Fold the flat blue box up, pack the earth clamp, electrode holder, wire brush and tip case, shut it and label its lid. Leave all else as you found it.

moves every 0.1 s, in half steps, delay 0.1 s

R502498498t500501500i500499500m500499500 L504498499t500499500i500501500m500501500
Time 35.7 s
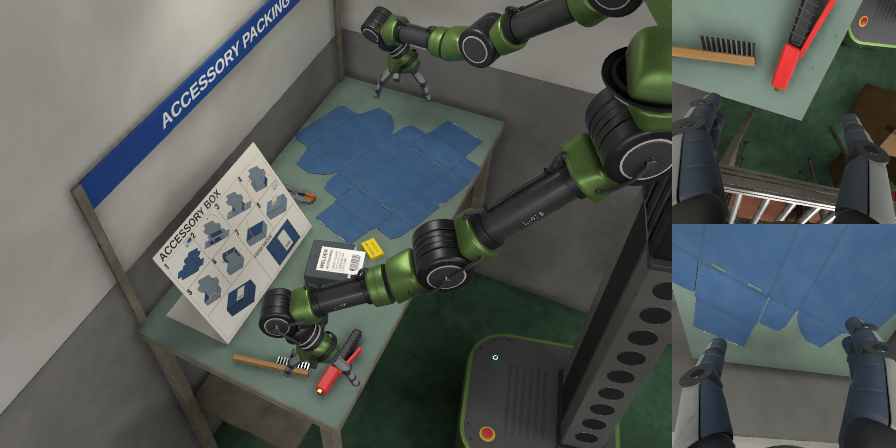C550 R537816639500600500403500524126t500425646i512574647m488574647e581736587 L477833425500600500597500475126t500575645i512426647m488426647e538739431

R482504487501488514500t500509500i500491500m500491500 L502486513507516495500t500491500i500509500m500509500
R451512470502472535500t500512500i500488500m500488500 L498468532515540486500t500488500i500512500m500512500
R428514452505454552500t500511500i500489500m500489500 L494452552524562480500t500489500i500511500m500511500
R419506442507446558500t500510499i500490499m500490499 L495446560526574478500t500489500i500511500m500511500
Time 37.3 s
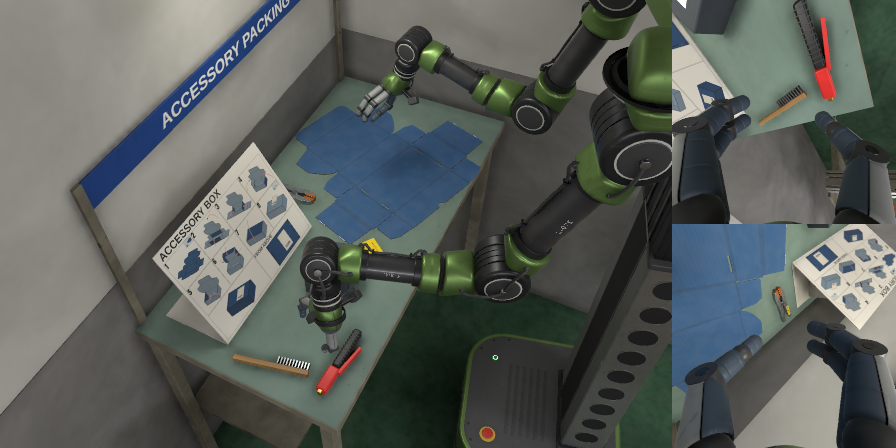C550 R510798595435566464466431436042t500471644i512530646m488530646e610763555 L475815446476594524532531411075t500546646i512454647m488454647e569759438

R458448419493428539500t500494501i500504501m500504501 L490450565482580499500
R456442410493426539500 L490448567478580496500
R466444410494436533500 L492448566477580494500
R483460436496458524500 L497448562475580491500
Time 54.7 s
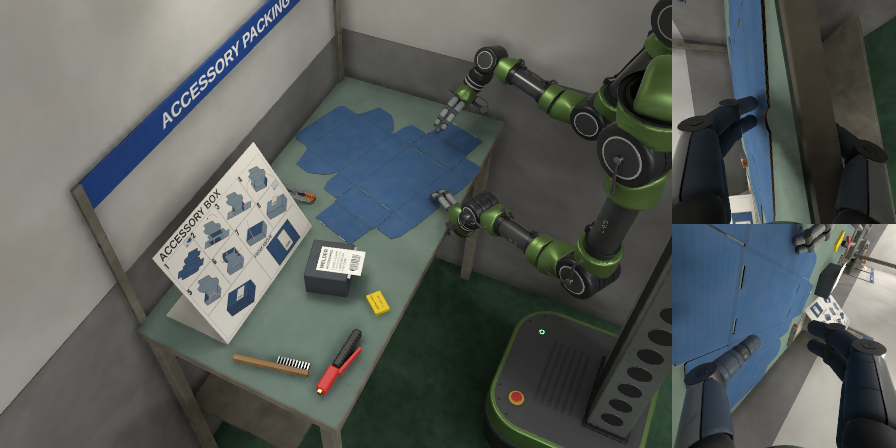C550 R563833622435547440497420440052t500465645i512534647m488534647e657793580 L558866570457544579521590462060t500538645i512462646m488461647e622798464

Lm500502500
Li500504500
Li500506501m500507500
Li500508501m500508500
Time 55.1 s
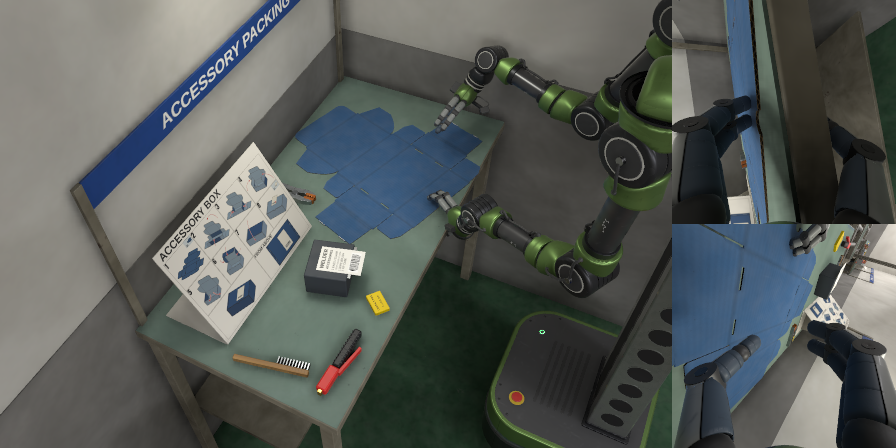C550 R563833622435547440497420440052t500465645i512534647m488534647e657793580 L558867570457543580520591462063t500538646i512458646m488458647e622798464

Li500509500m500509499
L509508496i500510500m500510500
L527508485t500500499i500511499m500511499
L550508473i500512499m500512499
L566508461m500513499
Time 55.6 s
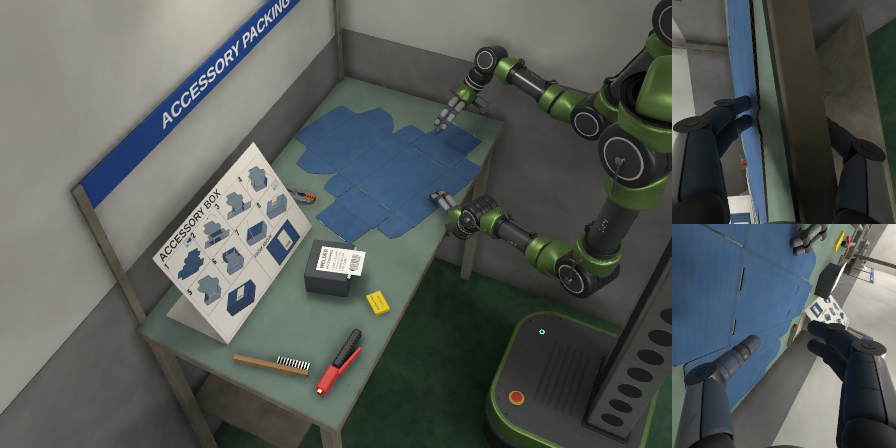C550 R563833622435547440497420440052t500465645i512534647m488534647e657793580 L559867570457542580520591463063t500538645i512458647m488458647e624798462

L574508455i500514499m500514499
L574508453m500514499
L565510457t500500501i500515499m500515499
L544510470i500515498m500515498
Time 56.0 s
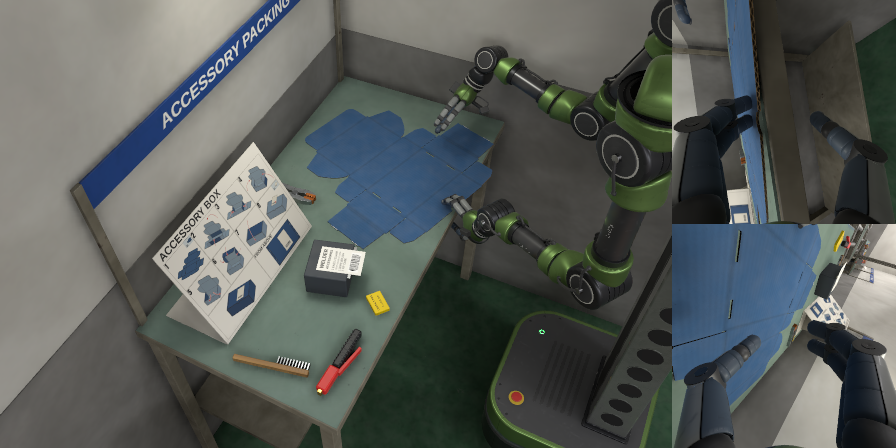C550 R563833622435547440497420440052t500465645i512534647m488534647e657793580 L570867564457543579520590463062t500538645i512459647m488459647e628798453

L524500482i500516498m500516498
L512478488m500516498
L508462491m500516498
L505468493i500512499m500512498
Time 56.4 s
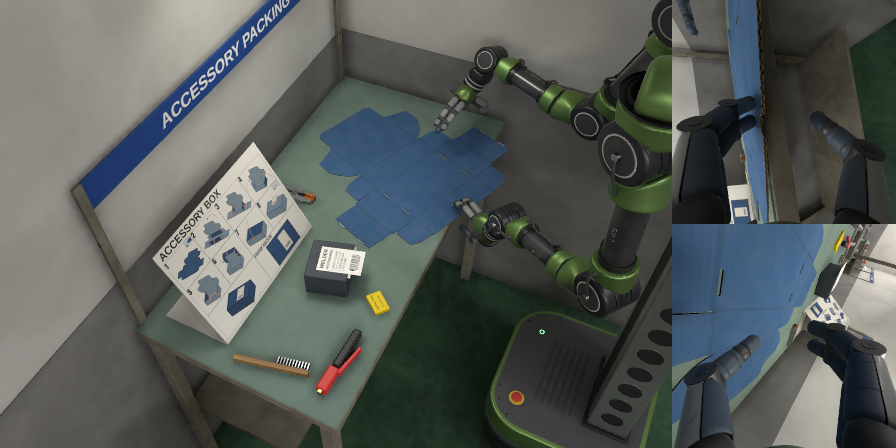C550 R563833622435547440497420440052t500465645i512534647m488534647e657793580 L574864562457543579521590462054t500538646i512467646m488467646e630798449

L503480494i500503500m500504499
Li500492501m500492501
Li500489501m500489502
Lm500490502
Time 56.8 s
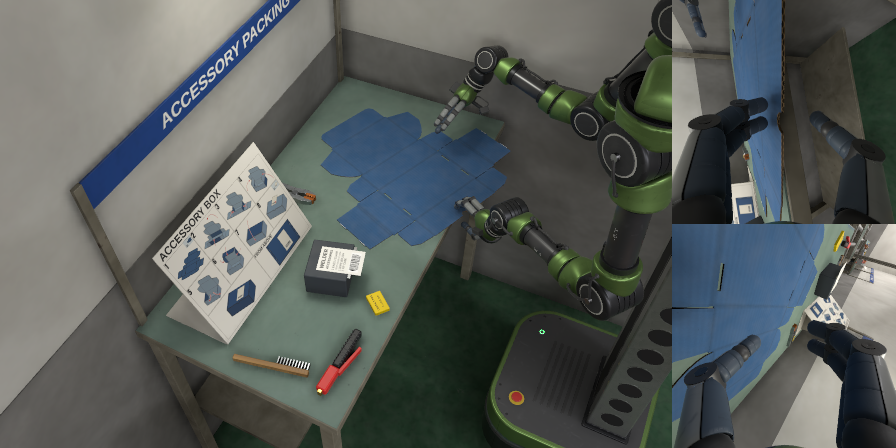C550 R563833622435547440497420440052t500465645i512534647m488534647e657793580 L574861561457544579521590461050t500538646i512471646m488471646e630798448

Lt500497499i500503500m500502500
L507498503511502506500t500495500i500505500m500505500
L515498507524504511500t500495500
L521498508534506516500t500495500i500505500m500505500
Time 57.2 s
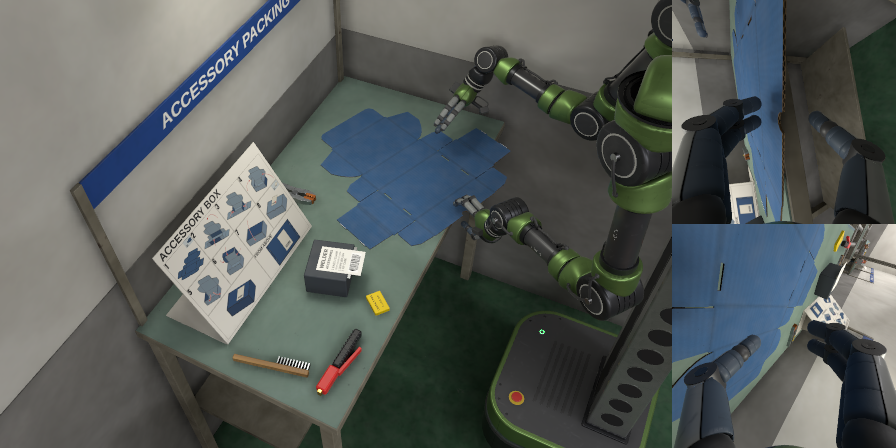C550 R563833622435547440497420440052t500465645i512534647m488534647e657793580 L575861562457541581519591464048t500535646i512469646m488469647e631797447

L523498508537506517500t500495500i500505500m500505500
L525496509539506519500t500495500i500505500m500505500
L522496510537508519500t500495500i500505500m500505500
L519496506528506513500t500495500i500505500m500505500
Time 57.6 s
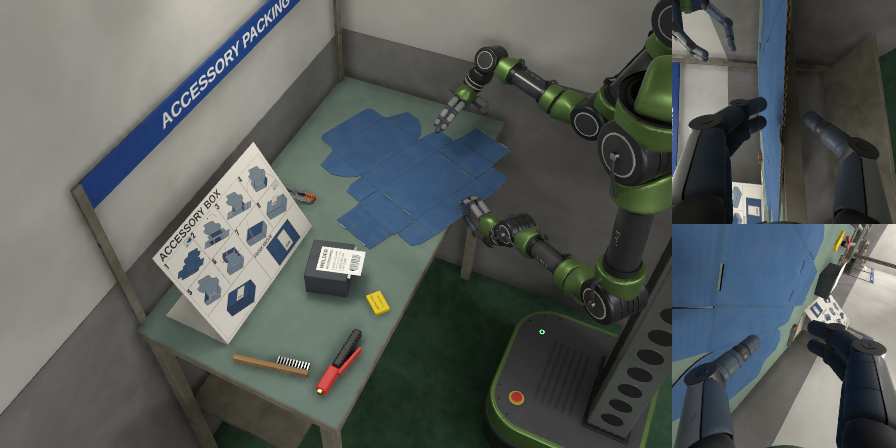C550 R563833622435547440497420440052t500465645i512534647m488534647e657793580 L578860564457517588508598484037t500529646i512475646m488475647e631797444

Lt500495500i500505500m500505500
Lt500495500i500504500m500505500
L502500498t500495500i500504500m500505500
Lt500495500i500504500m500505500
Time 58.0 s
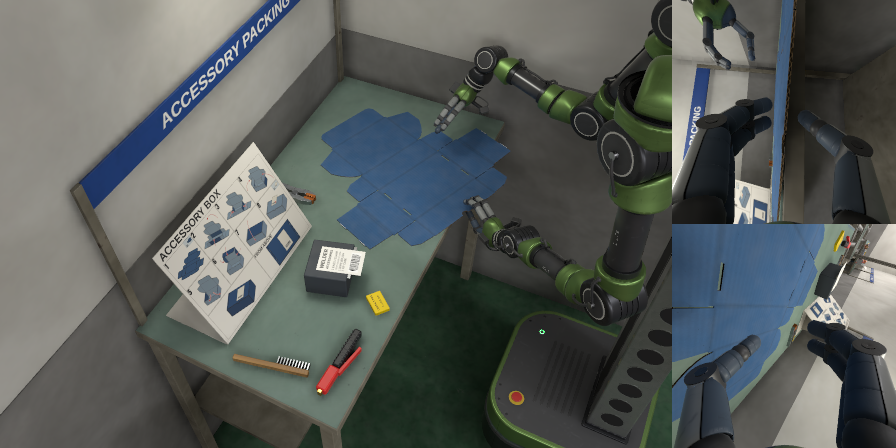C550 R563833622435547440497420440052t500465645i512534647m488534647e657793580 L580860564458507591503600493026t500523646i512480646m488480647e631797444

Lt500495500i500504500m500505500
Lt500495500i500504500m500505500
Lt500495500i500504500m500505500
Lt500495500i500504500m500505500
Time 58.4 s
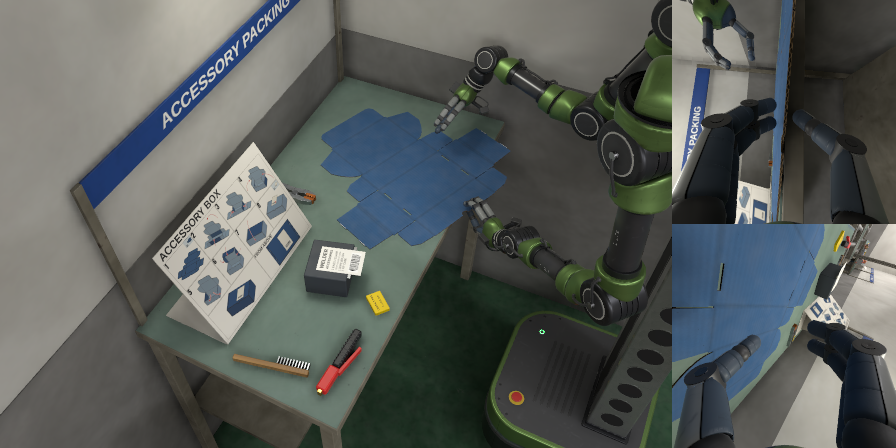C550 R563833622435547440497420440052t500465645i512534647m488534647e657793580 L580860565458507591503600493015t500517646i512484646m488486647e631797444

Lt500495500i500505500m500505500
Lt500495500i500505500m500505500
Lt500495500i500505500m500505500
Lt500495500i500505500m500505500
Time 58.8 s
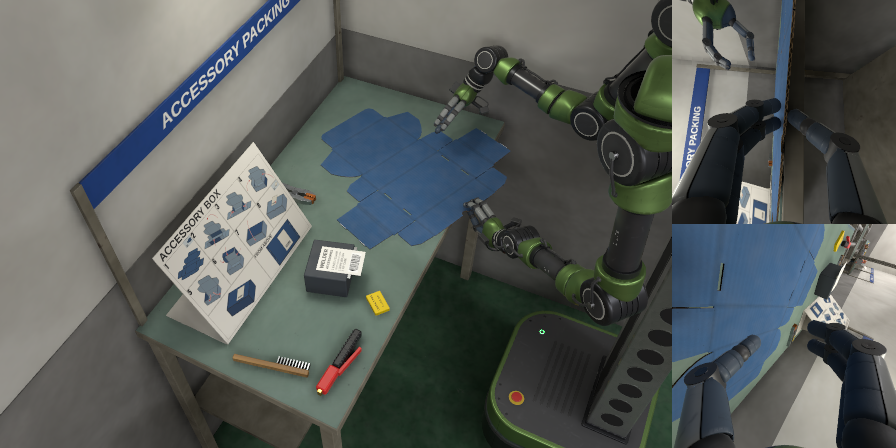C550 R563833622435547440497420440052t500465645i512534647m488534647e657793580 L580860565458507591503600493004t500511646i512490646m488491647e631797444

Lt500495500i500505500m500501500
Lt500497499i500501500m500503499
Lt500489494i500508496m500510495
Lt500481489i500514493m500517492
Lt500478487i500517491m500520490
L511500496500496500500
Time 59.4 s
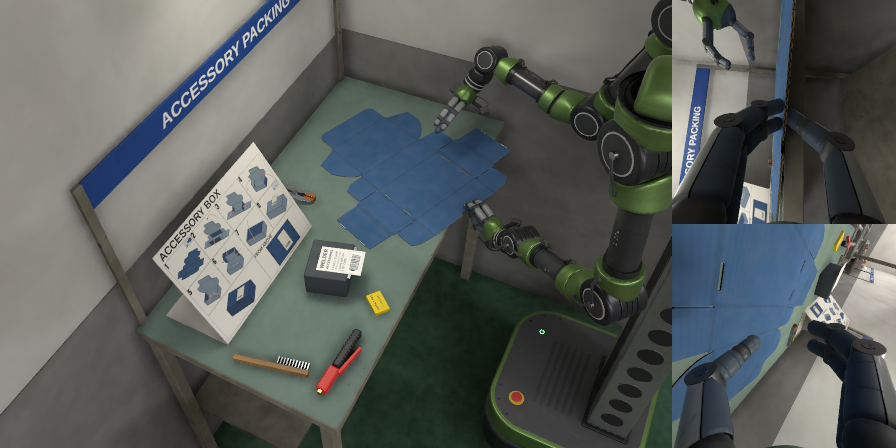C550 R563833622435547440497420440052t500465645i512534647m488534647e657793580 L580860565458507591503600493000t500507645i512493646m488493647e631797444

L522500492500492500500
L535500486500488500500
L540500481500484500500
L545500478500482500500
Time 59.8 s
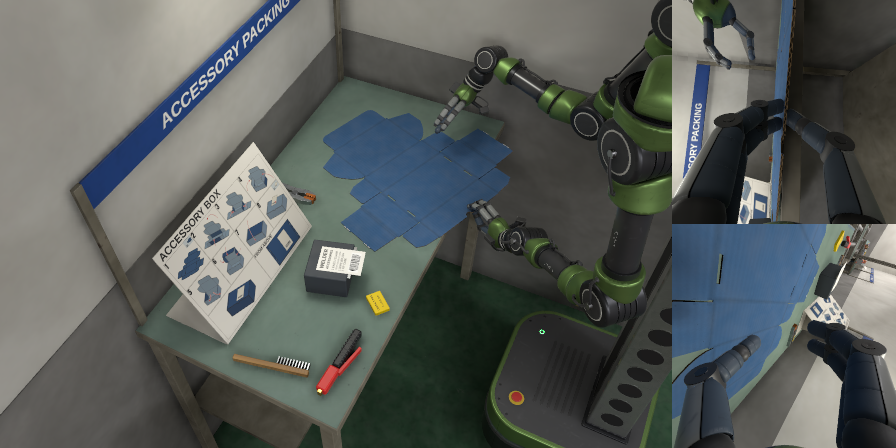C550 R563833622435547440497420440052t500465645i512534647m488534647e657793580 L585860563453507588504600494000t500507645i512493646m488493647e629797442

L545500478500480500500
L545500476500478500500
L543498475502476500500
L539498477502476500500
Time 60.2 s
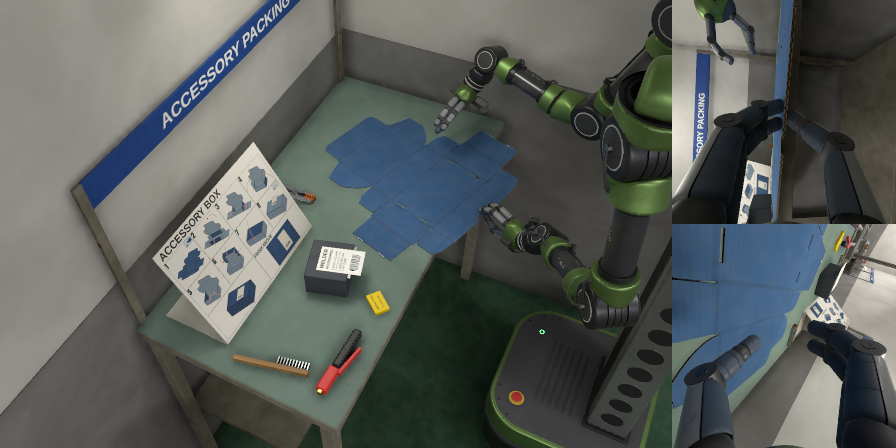C550 R563833622435547440497420440052t500465645i512534647m488534647e657793580 L592860559442507581504600494000t500507645i512493646m488493647e625796440

L535498478500476500500
L530498481500478500500
L526498482500480500500
L519498485500482500500
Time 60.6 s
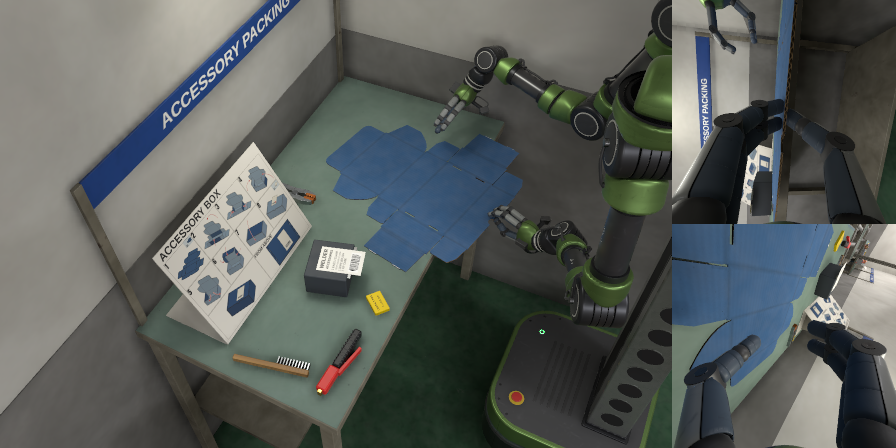C550 R563833622435547440497420440052t500465645i512534647m488534647e657793580 L597860556432507573505600495000t500507645i512493646m488493647e622797441

L514500488500484500500
R502508498 L508512491505488507500
R502518498 L501528494508494514500
R501528496 L494540489511498518500
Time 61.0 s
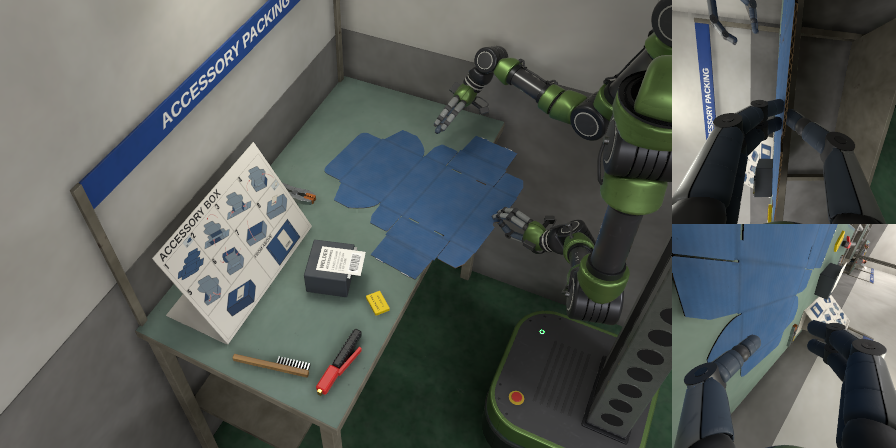C550 R563834622435547440497420440052t500465645i512534647m488534647e657793580 L599861554427503568501600497000t500507645i512493646m488493647e621797445

R501532496 L487540483511500518500m500520489
R501532496 L482536476509500518500
R501532496 L480532476509498516500
R500530498 L482528478508498514500
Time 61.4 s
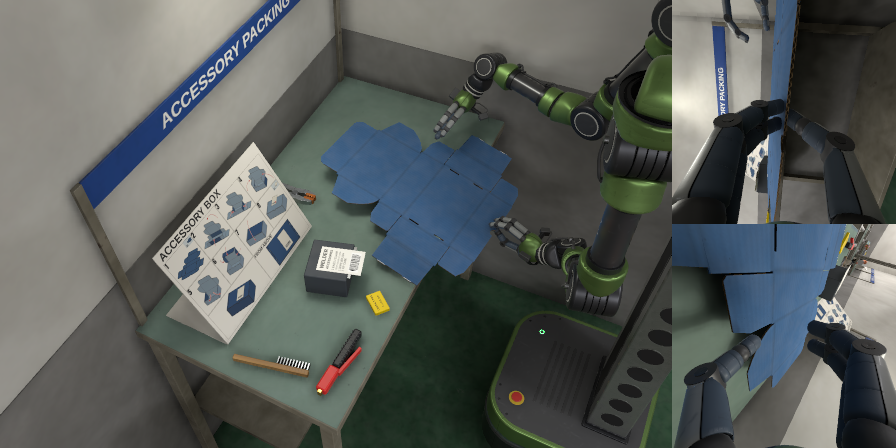C550 R563840622435547440497420440052t500465645i512534647m488534647e657793580 L596868551427490568490599503000t500507645i512493645m488493647e623798450

R501530496 L486522485506498511500
R500522498 L492514490
L495508495502500502500
hold
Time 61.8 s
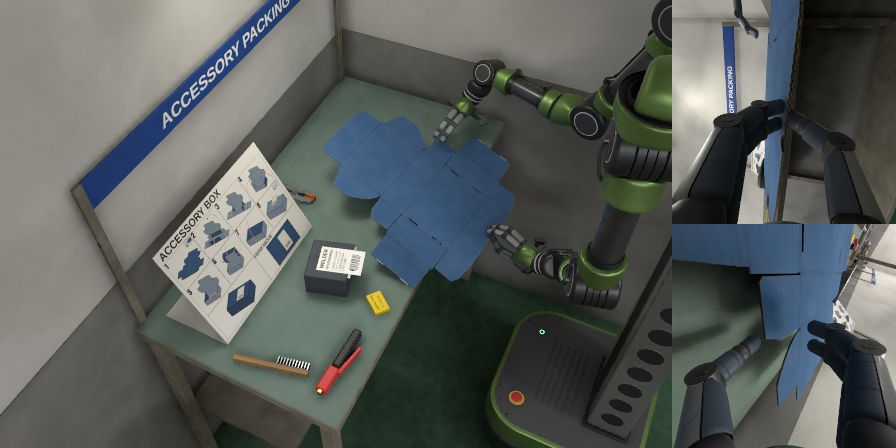C550 R563844622435547440497420440052t500465645i512534647m488534647e656793580 L594870549428484567485599506000t500508645i512494645m488493647e624798454

Li500514494m500521489
hold
hold
R525510488496516499500t500505500i500495500m500495500
R542520479492530499500
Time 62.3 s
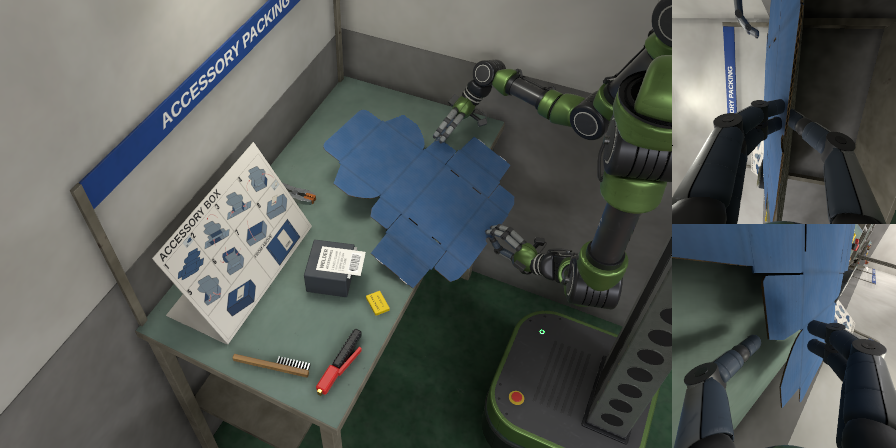C550 R564845621434547441496420440050t500466645i512533647m488533647e657793580 L594871549428484567485599506000t500508645i512494645m488493647e624798454

R538520472492526501500t500505500i500495500m500495500
R513506474493514505500t500505500i500495500m500495500
R496496479t500505500i500495500m500495500
R493492484499500504500t500505500i500494500m500494500
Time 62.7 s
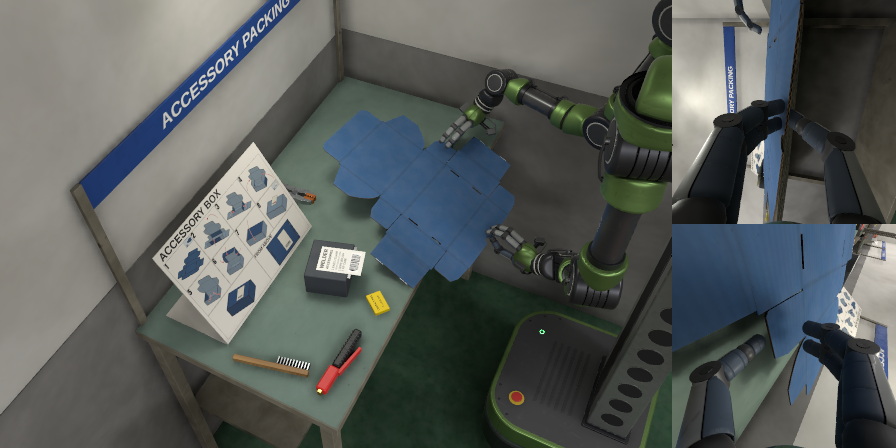C550 R568847617427544448490417445037t500473645i512527647m488527647e663796573 L594870549428484567485599506000t500508645i512494645m488493647e624798454

R498486487t500505500i500495500m500495500
R502482490504500501500t500505500i500494500m500494500
R506480491506502501500t500505500i500494500m500494500
R506482491508504501500t500505500i500494500m500494500
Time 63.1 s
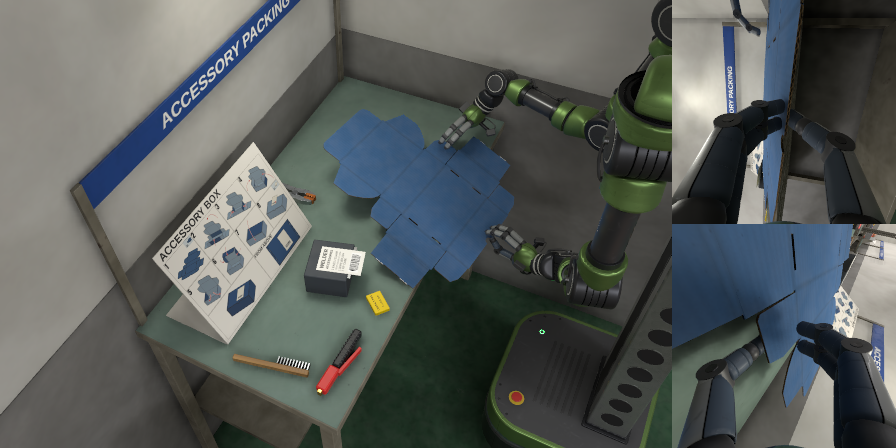C550 R568845616427544448491418443025t500478645i512520647m488520647e665796571 L594871549428484567485599506000t500508645i512494645m488493647e624798454

R506482491508504501500t500499500i500494500m500494500
R504484491508504499500t500499500i500494500m500494500
R502484490508504499500i500494500m500494500
R502486490509504498500i500494500m500494500
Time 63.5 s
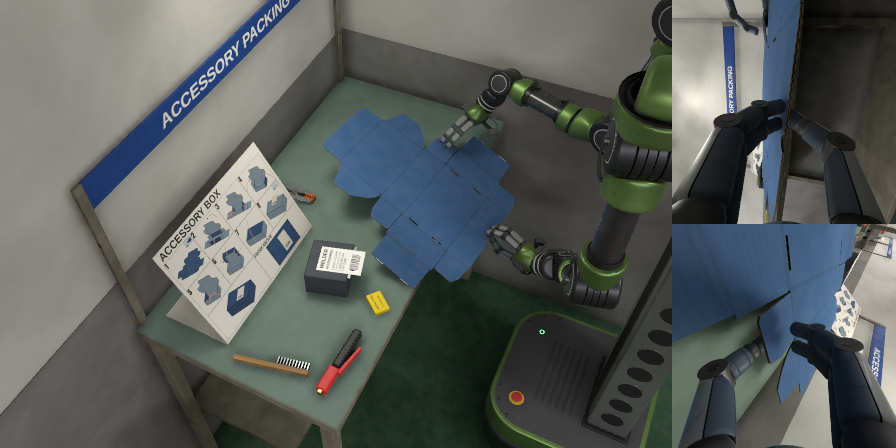C550 R568842615425547453489421439019t500477646i512513647m488513647e667797568 L594871549428484567485599506000t500508645i512494645m488493647e624798454

R502488490509504498500i500494500m500494500 Lm500522488
R501490492i500494500m500494500
R501492494504502499500i500494500m500494500
Rt500506498i500496498m500496498
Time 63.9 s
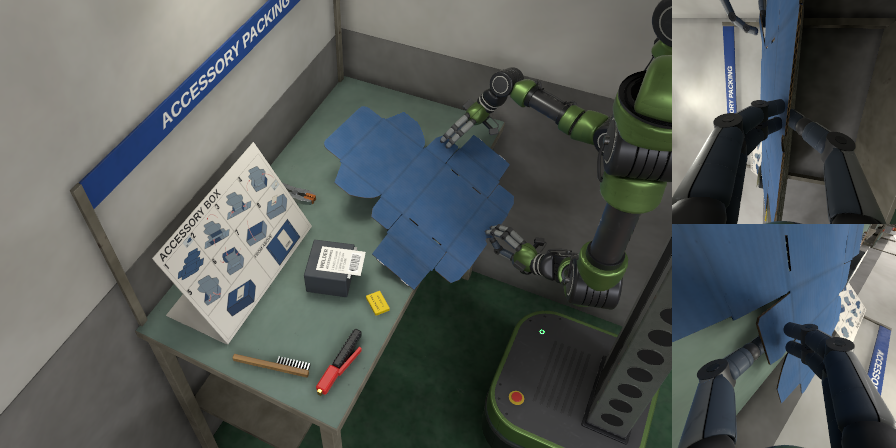C550 R568841614425549456487424437012t500477646i512507647m488507647e669797566 L594871549428484567485599506000t500508645i512494645m488493647e624798454

Rt500514495i500492495m500492495
R500498498t500521491i500488492m500488492
Rt500519491i500488493m500488493
R498498498t500517493i500487494m500488494 Li500513495
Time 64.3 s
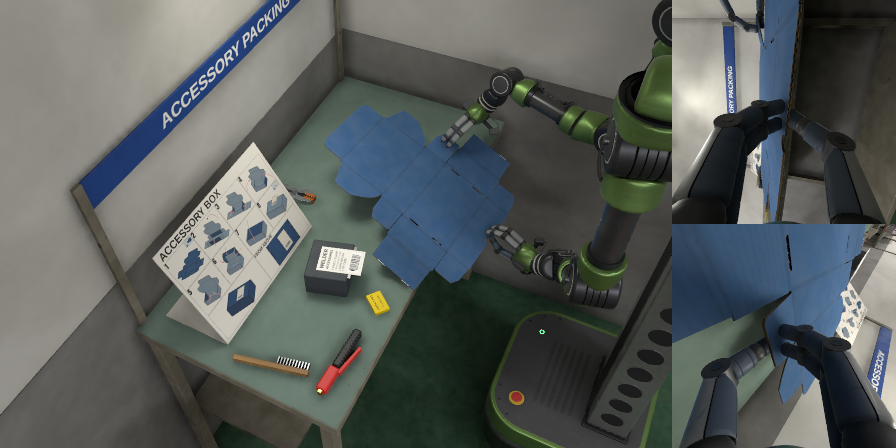C550 R568840614425550456487424436000t500486643i512502644m488502644e669798566 L594871549428484567485599506000t500508645i512494645m488493647e624798454

R493494495502498500500m500488494
R485492491504494499500
R478490486507490497500i500486493m500487493
R471488480509488496500m500486493
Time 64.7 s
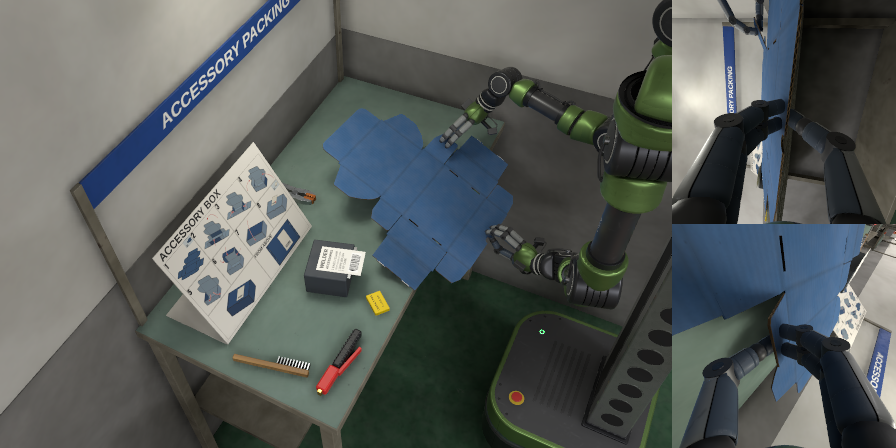C550 R566840612427551455488425435000t500487643i512502644m488502644e667797566 L594871549428484567485599506000t500508645i512494646m488493647e624798454

R468488478509488496500
R468486476509488494500
R473488479509490496500
R481490482509494498500
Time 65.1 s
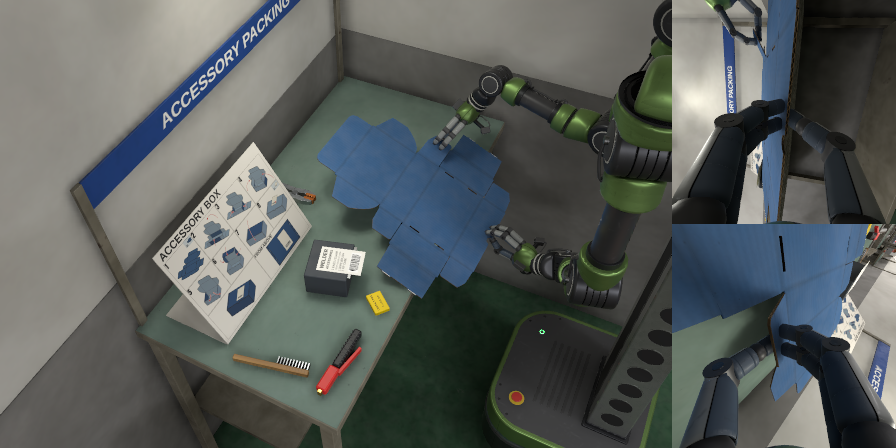C550 R561838609432556453491429430000t500487643i512502644m488502644e664797568 L594871549428484567485599506000t500508645i512494646m488493647e624798454

R490494488504496499500
hold
R498498498
hold
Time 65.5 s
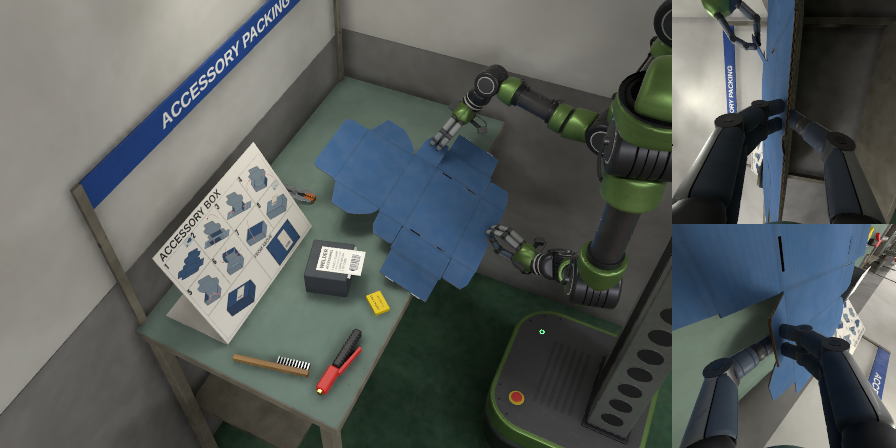C550 R559837607433557452492430429000t500487643i512502644m488502644e663797568 L594871549427484567485599506000t500508645i512494646m488493646e624798454

hold
hold
R493500495505504493500 L503492496499500496500
R485504491509506485500 L505484495496500491500
R475512491511506476500 L507472493493500484500
